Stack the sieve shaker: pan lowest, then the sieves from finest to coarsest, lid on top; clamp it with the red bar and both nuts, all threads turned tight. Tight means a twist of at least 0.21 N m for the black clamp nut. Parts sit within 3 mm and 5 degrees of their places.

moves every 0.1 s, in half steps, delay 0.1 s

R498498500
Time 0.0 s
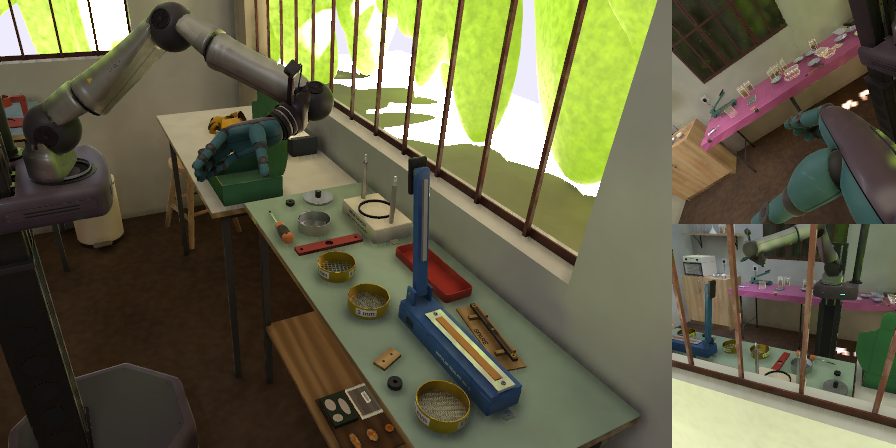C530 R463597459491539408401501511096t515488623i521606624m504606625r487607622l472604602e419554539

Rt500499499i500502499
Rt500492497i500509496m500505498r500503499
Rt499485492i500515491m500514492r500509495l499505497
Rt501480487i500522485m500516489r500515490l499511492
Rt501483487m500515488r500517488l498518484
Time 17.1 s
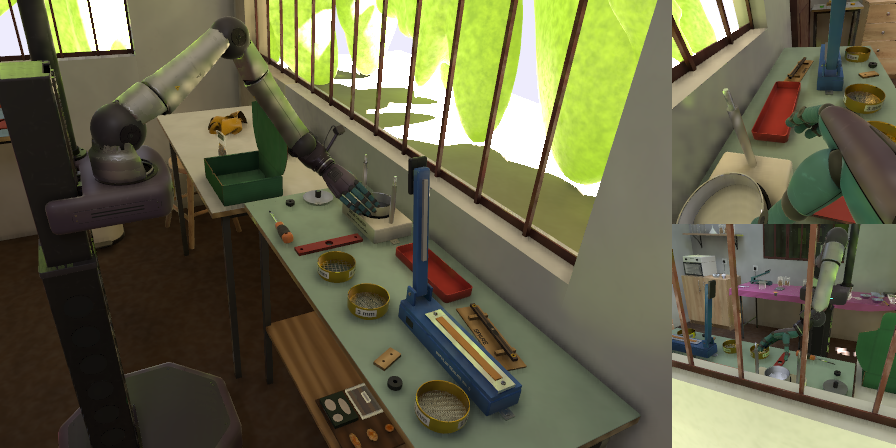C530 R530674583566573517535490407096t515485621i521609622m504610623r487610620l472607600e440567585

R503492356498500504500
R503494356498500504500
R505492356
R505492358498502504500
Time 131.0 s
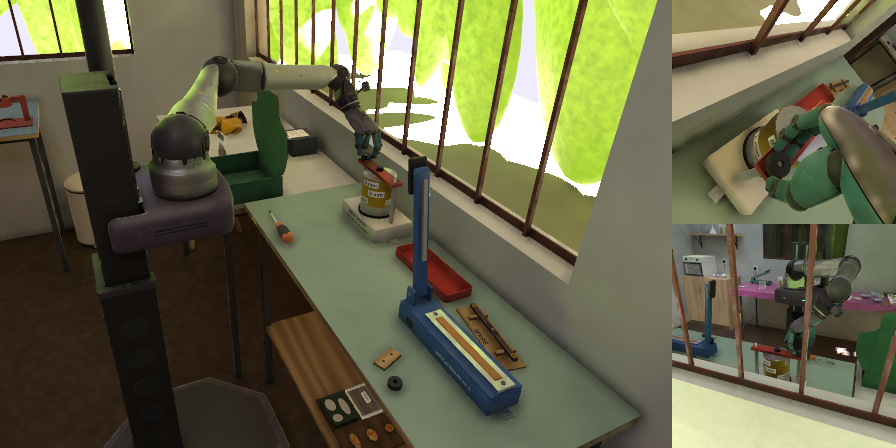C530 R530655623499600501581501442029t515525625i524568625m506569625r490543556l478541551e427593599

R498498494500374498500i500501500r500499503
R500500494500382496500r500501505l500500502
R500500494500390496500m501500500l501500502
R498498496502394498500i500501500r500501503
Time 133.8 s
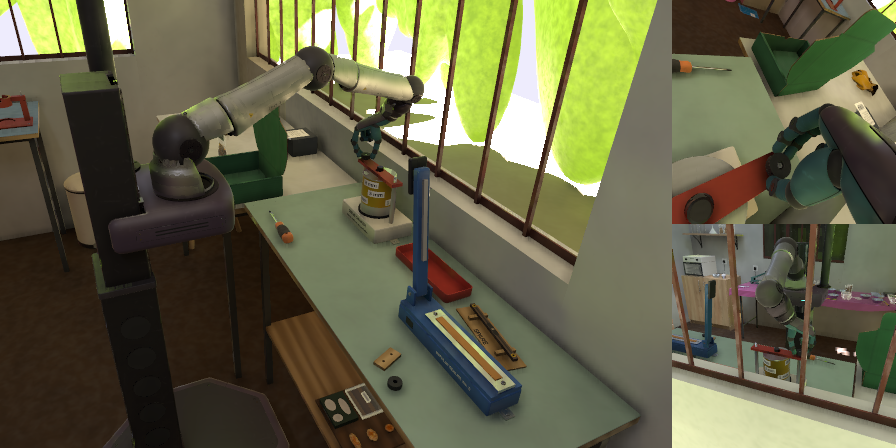C530 R530655623500600499410500544024t514526625i524565625m507566626r490540566l479539560e491578561

R498498496502622500500t502517495
R496496496500634500500t501514496m500495498r500500497l501501497
R498496496500638500500t502515496i499494499r500500497e427392476
R498496498500640498500t502517495i499493498m500493497l500500498
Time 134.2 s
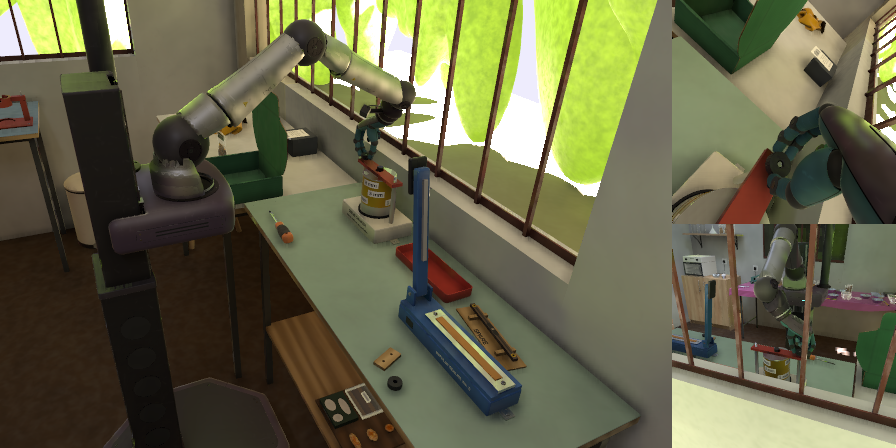C530 R530655623499600500450500586022t514528624i524565625m506565625r490540563l479539556e486561555

R498496498500642498500r500500497l500500498
R498498498500640498500l500500498
R498498496500628498500r500501497l500501498
R498498496500614498500e375492588
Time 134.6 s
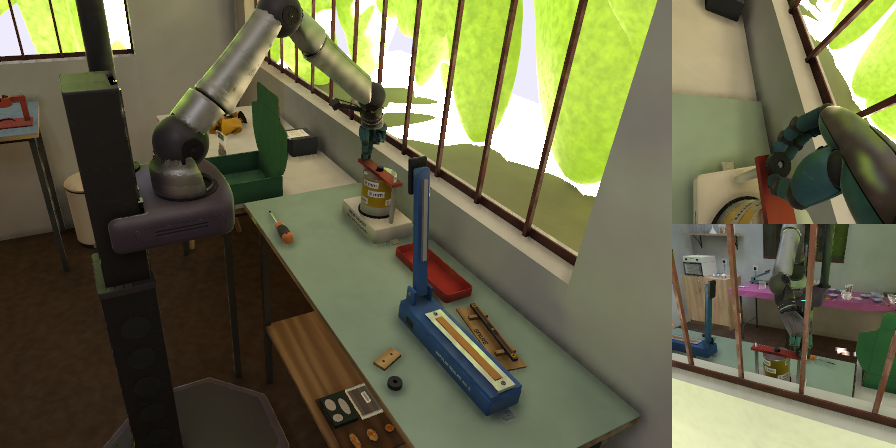C530 R530655623499600499526501596021t514529624i524565625m506565625r491540559l479540554e472547555

R498500496500604498500
R498500498500602498500t503515496i499492498r499501499l500501499
R498498498500600498500
R498496498500602496500
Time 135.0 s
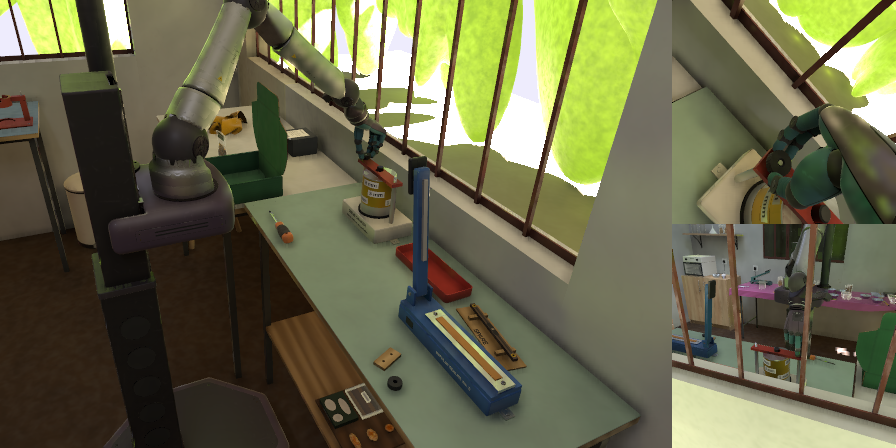C530 R530655623498600500574501568021t514530624i524566625m506566625r491541557l479541552e450548571

R498496500498604496500t501514496i498491498r500501499l500501499e342678629
R498494500498610496500
R498494502498618498500
R498496500498628498500
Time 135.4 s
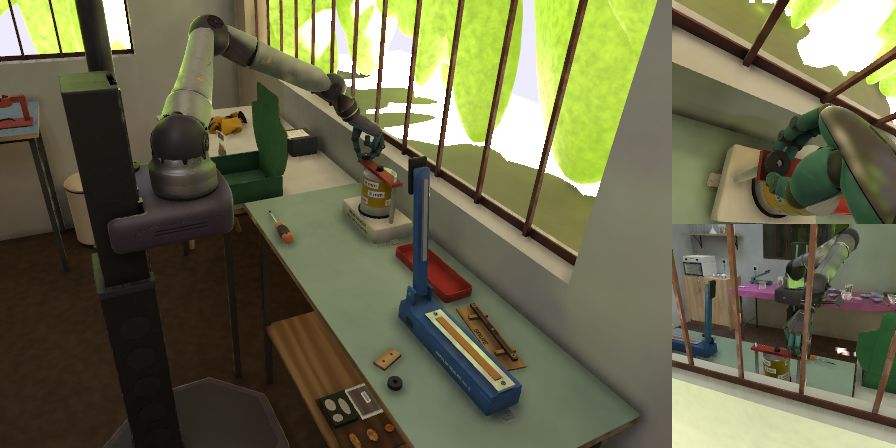C530 R530655623499600501600501508021t516529624i524566625m506565624r490542556l478542551e425571592

R498496500498636498500
R498496498498640498500e591600517
R500498496498640500500
R498498496498636500500
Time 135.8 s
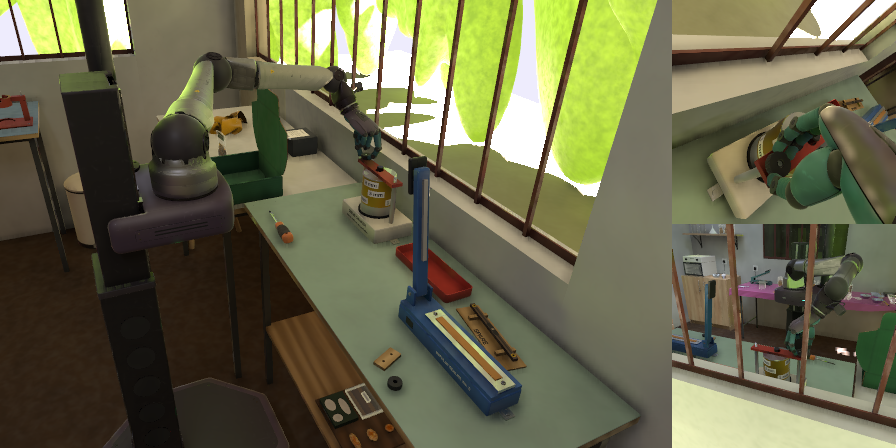C530 R530655623500600501585501447021t515529624i524566625m506565625r490542556l478542551e427594599

R498496494498600500500
R498496494498558500500
R498496494498522502500
Rt502517495i499493498m500494498r500501500
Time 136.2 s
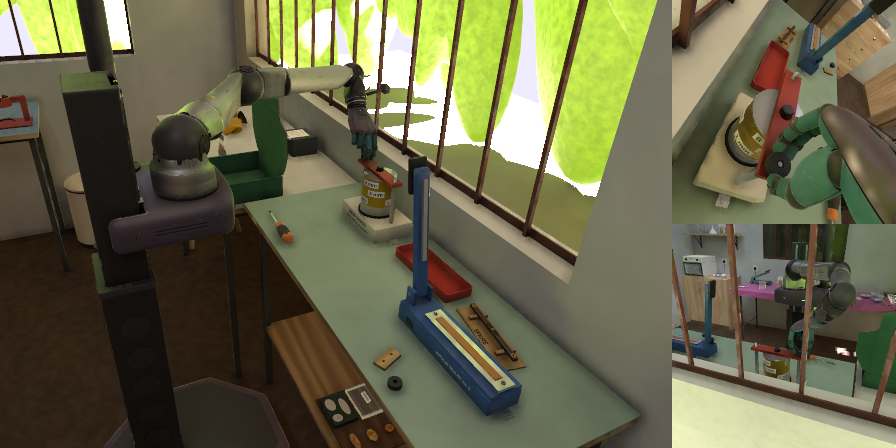C530 R530655623501600500529500404021t514528624i524565625m506565624r490542556l478542551e447600597

R498496496
hold
hold
R498496496500492502500t500509498i499496499m500497499
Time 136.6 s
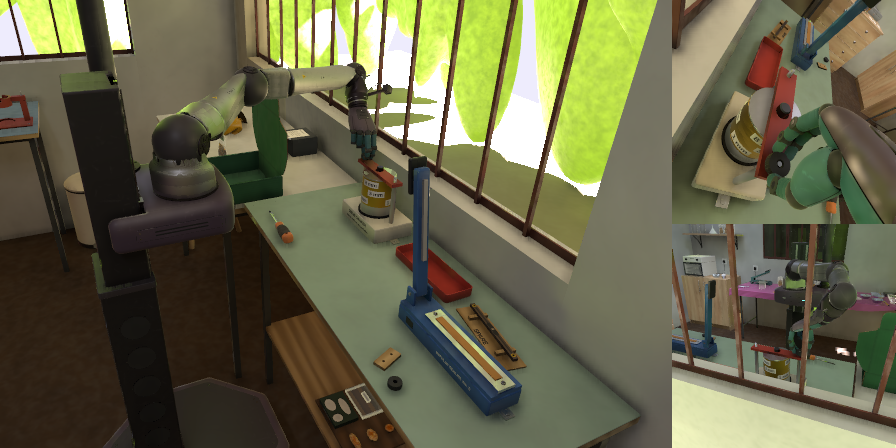C530 R530655623501600499526499403021t515528624i524565625m506565625r490543556l478542551e449600597

R498496496500480500500t500501500i500499500m500499500
R498496496500444500500t500498500i500502500m500502500e424494516
R498498498502406500500t500497500i500504500m500504500
R498498498500376502500i500504500m500504500e360468512
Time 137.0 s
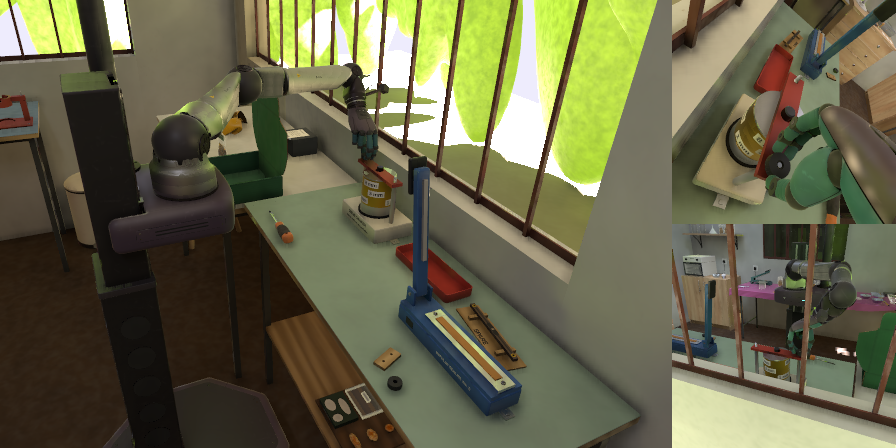C530 R531655623500600500541500409025t515526625i524566625m506566625r490543556l478542551e444599598

R498496498500362500500i500502500
R498496496498360498500t500499500i500501500r500500503l500500502e402424489
R498498496500362498500m500501500r500498506l501498505
R498500494500372498500r500499504l501497506
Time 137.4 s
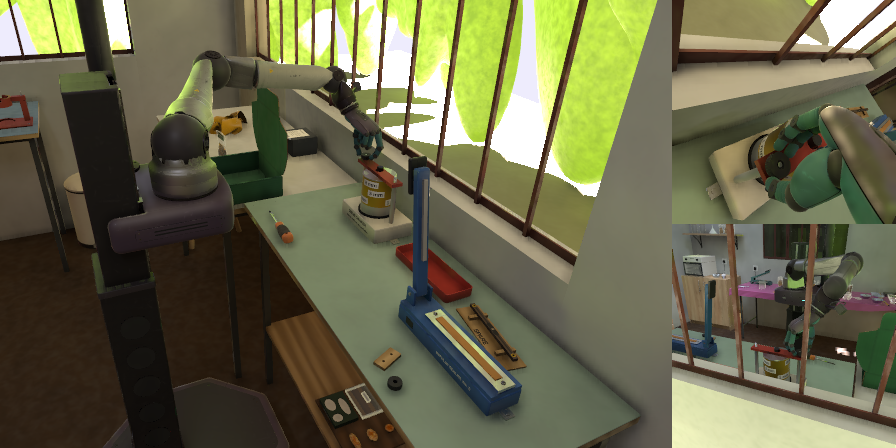C530 R531655623499600501592501462030t515524625i524569625m506569625r490543558l478542552e424591599

R498500494500380498500r500498505l500499503
R498500496500388498500r500499504l500500502
R496500498500392498500r500498503l500500502
R496496500502396498500r500500502e660358365
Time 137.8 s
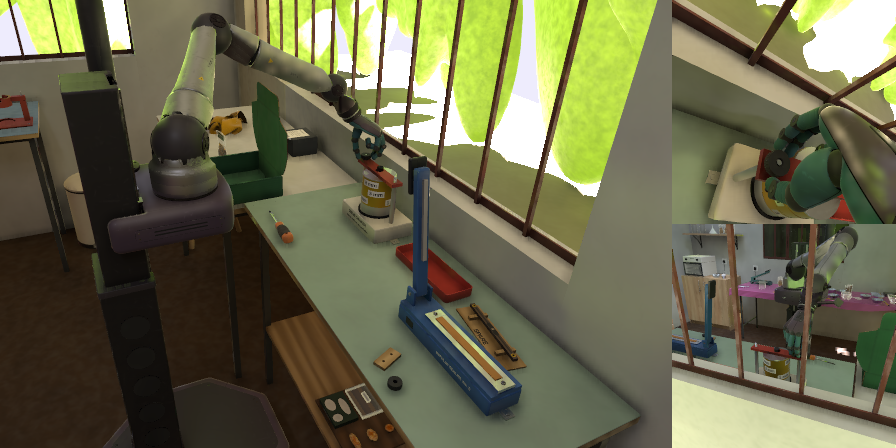C530 R530656622498600499596502528030t515524625i524570625m506570625r490541564l478540557e428566590

R496492500502396498500r500500502
R498488502504394498500l500500501
R500486502504392498500
R500488504504382498500e629502406
